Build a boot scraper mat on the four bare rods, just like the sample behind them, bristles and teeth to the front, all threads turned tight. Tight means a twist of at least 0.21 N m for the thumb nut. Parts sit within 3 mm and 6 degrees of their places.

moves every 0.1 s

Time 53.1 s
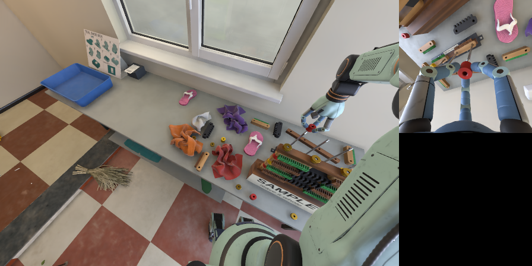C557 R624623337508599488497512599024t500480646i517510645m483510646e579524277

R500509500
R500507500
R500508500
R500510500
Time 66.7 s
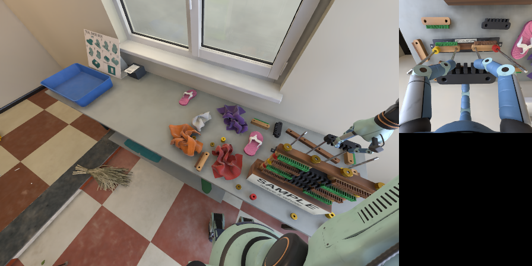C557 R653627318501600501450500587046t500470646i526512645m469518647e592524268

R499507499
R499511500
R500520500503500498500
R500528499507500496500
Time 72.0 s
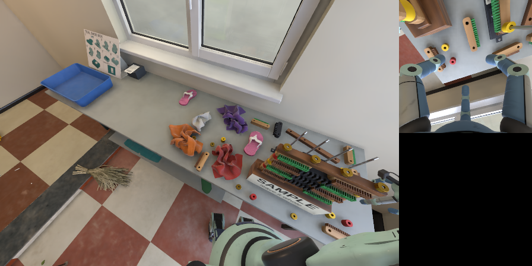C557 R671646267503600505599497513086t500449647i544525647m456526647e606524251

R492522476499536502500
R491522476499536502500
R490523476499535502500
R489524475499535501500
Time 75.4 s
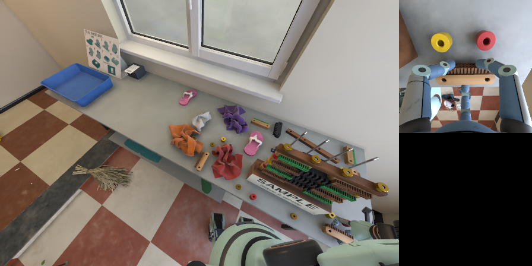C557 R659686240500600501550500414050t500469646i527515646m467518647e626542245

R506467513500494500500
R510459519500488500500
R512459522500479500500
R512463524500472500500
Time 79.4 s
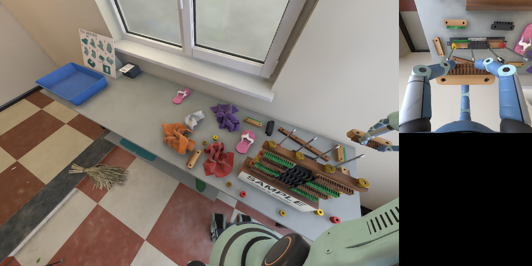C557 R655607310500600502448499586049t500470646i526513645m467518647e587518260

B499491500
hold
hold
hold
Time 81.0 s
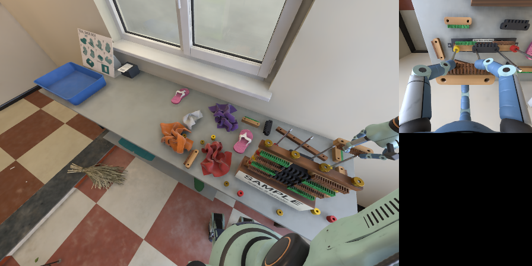C557 R656624310503600501448501586049t500470646i526513645m467518647e592522264

R500505499
R499504499i494502499
R500503501
R501503502
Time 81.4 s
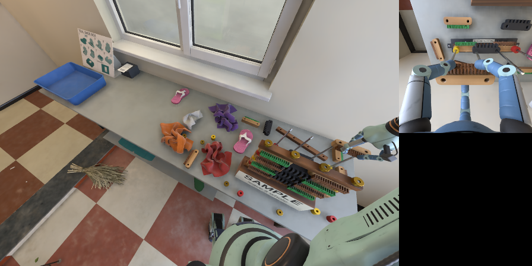C557 R656626310502600501448501586049t500470646i526514645m466518647e592522265

R501504501
R500505499i497499499m512494497
R499507499
R500511500
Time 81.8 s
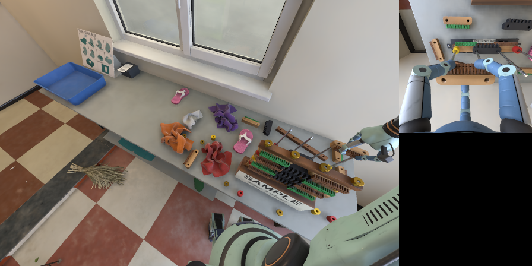C557 R656628310502600501448501586049t500470646i526513645m467519647e593523265

R500520500503500498500
R499528499506500496500i495501499
R499532499508500496500
R499536499508500496500
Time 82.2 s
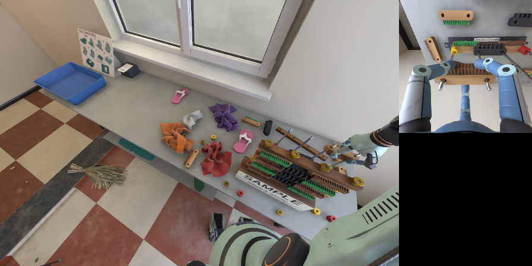C557 R656638310506600507448497586048t500470646i526512645m467519647e595524266

R500541499
R500545500
R500547501i496502499m511492497
R500543500
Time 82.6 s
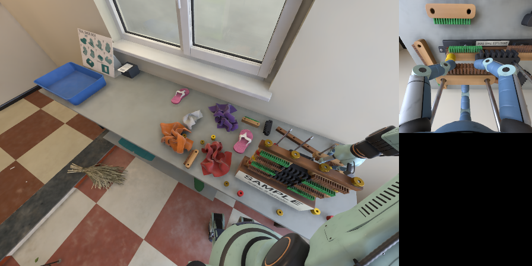C557 R656659310508599512449494586048t500470646i526512645m467519647e602532271

R500528500
R500513500
Ri495503500
R500501500t500502499i497502500m508494498
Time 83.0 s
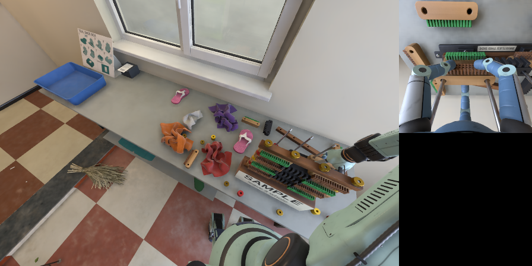C557 R657667310509599512448494586048t500470646i525512644m467518647e605537274

Rt500501500i499501500m503498500
Rt500499500i501500500m499501500
Rt500496500i503502500m498501500
Rt500494500i505503500m496502499
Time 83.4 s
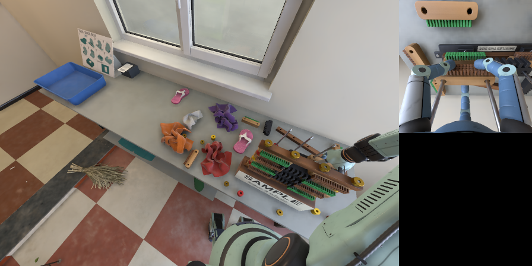C557 R657667310509599512448494585051t500469646i526513645m464520647e605537274

Rt500490501i508506501m495503500
Ri507506502m497502500
Rm502500500
Ri503503501
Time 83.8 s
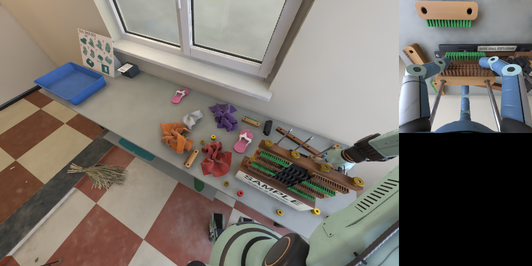C557 R657667310509599512448494585066t500460646i534518646m461522647e605537274

hold
hold
R500495500
R499489499
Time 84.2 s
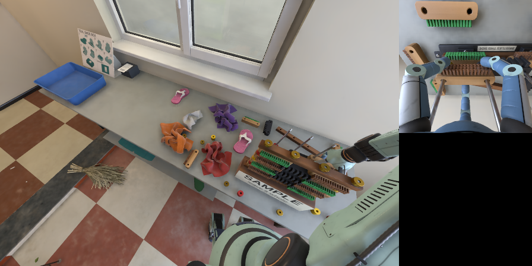C557 R656667310509599512448494585066t500459646i535520647m464521647e605536273

R495483492
R491480484
R488482478
R486486472t500494500i505503500m495503500
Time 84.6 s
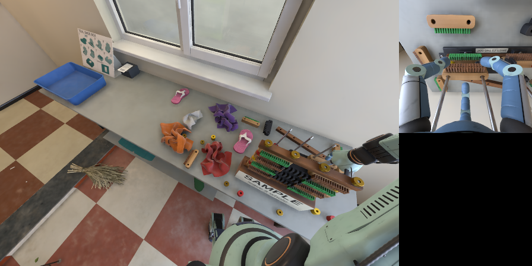C557 R653658304509599512448494585066t500459646i536520647m464521647e600529268

R487488465t500490500i509505500m492504500
R492490461500501501500i508505500
R506492462501508502500
R520494467501516503500m498501500
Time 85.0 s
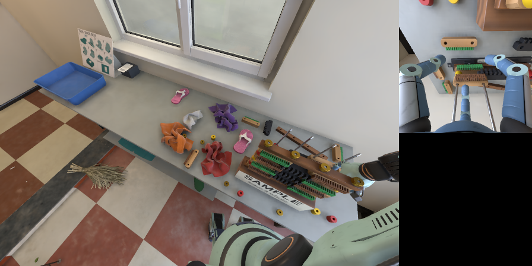C557 R651654288509599513453493588084t500450646i544525647m457525647e597522260

R523497476502525505500
R519501485503532506500
R515504491503535506500
R512505493503535506500
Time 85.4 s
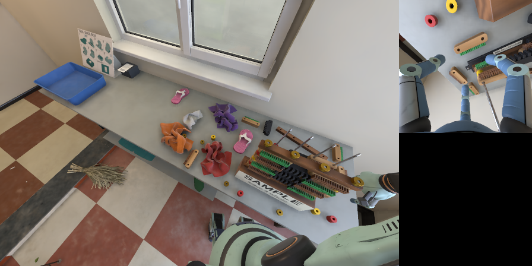C557 R659654280506599514496486599085t500449646i544525647m456525647e603524256

R510506494502536507500
R508507495502536507500
R507508496502536507500
R505508498502536507500
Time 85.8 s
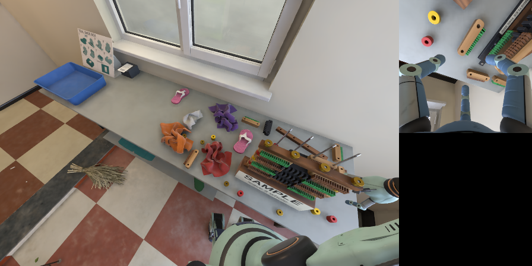C557 R663657278503599515550485585085t500449646i544525647m456525647e607527255

R504508499502536507500
R503509500502536507500
R501510501502535507500
R500510502501535508500
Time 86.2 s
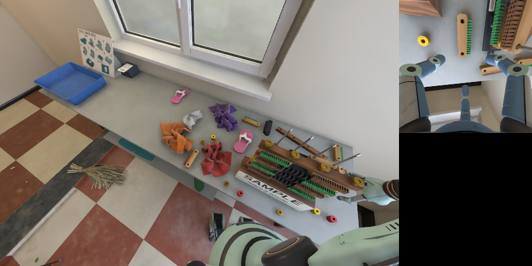C557 R664661278501599517588491546085t500449646i544525647m456525647e611530255

R499510502501536508500
R498511503501536508500
R496512504501535508500
R496512506500536508500
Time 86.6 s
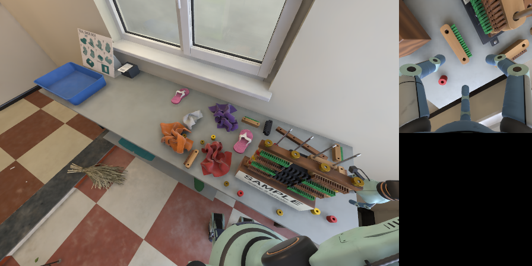C557 R663665279498598519600503493085t500449646i544525647m456525647e614534257

R495513506500535508500
R494514507500535509500
R493515508500535509500
R492516509499534508500
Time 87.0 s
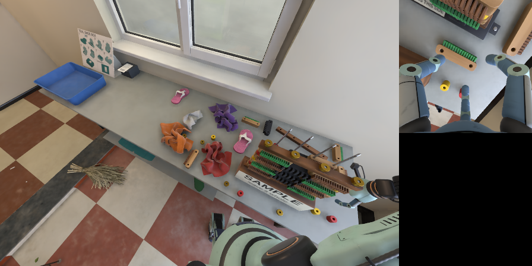C557 R661672283495598520580516443085t500449646i544525647m456525647e617538259

R492516508499530508500
R492516508500525507500
R494513507500516504500
R495510505500508502500
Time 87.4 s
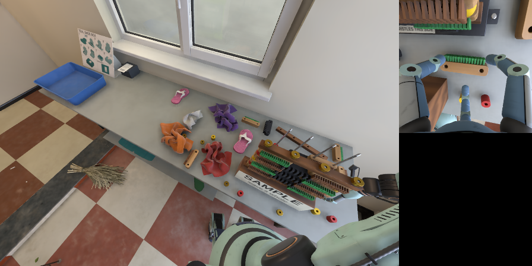C557 R657678286493597521552522417085t500449646i544525647m456525647e619542262

R497505503500503500500
R499502501
R500500500500500500500
hold
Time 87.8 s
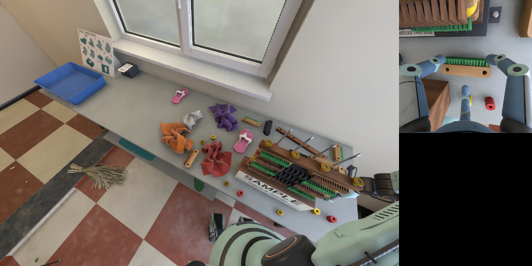C557 R656680287494597522550522416085t500449646i544525647m456525647e619543263

hold
R499496501497500496500
R497494502494500493500
R496500504492500492500
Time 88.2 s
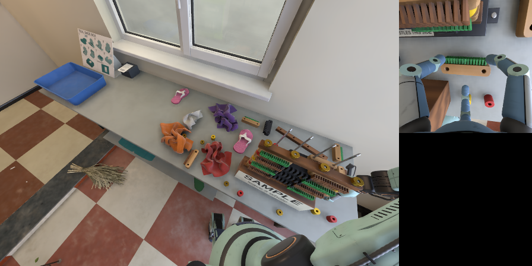C557 R656678287499598518550516415085t500449646i544525647m456525647e616541265

R498508504493501493500
R500512504496501495500
R500514502t500506500i495497500m505497500
R500514501t500512500i490494500m510494500
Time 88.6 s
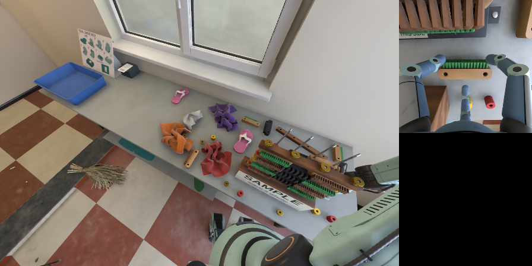C557 R656683288506599511550506414084t500450647i543525647m457525647e615543269

R501511501t500512500i490494500m510494500
R500508501t500512500i490494500m511494500
R500504501t500511500i489494500m510494500
Rt500503499i496498499m505498499
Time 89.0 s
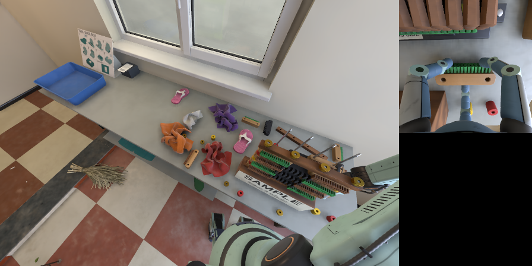C557 R656687289506599511550506414058t500464647i533519647m467519647e617546270

Rt500504498i493497498m509495497
Rm510494496
Rt500506499i492498498m512493497
Rm511493497
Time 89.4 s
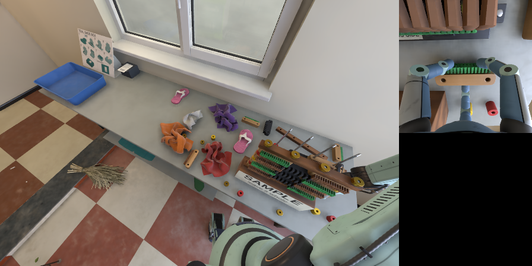C557 R656687289506599511550506414052t500467646i529515646m468518647e617546270

R500500500i493500499m510494497
Ri494501499m510493497
Ri494502499
hold
hold
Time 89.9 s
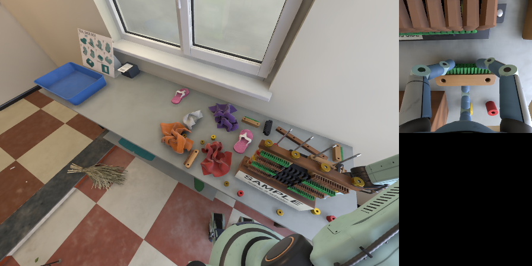C557 R656687289506599511550506414051t500468646i528515646m468518647e617546270

hold
R500490498i494503499
R499478496
R498461493
